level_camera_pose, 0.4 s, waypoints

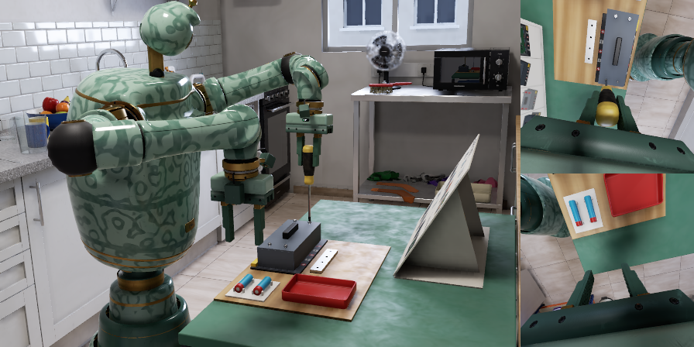R -43 391 1094, 0 100 1, 92 0 -38, 50. L 112 340 1501, -4 100 -8, -89 0 45, 29. Base. Camera 568, -1 24 97, 100 3 0
R489598523500600501592500462050 L528585625496600492411500545029 B500500500

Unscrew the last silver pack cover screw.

L529585626502600493412498453019
